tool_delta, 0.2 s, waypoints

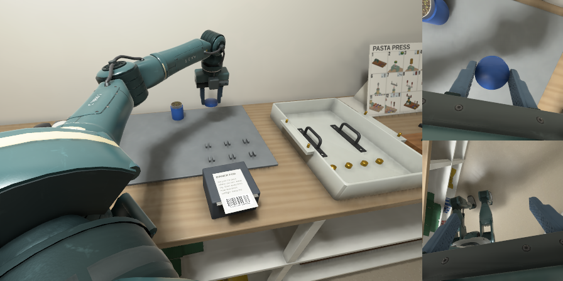R 453 55 -24, 0 100 0, 71 0 -70, 110. L -1 337 662, -2 98 18, 98 -1 20, 51. Base. Head 45 39. Camera 454, 0 63 78, 100 0 0

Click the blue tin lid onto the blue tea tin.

L527452505500501499490 B500500500
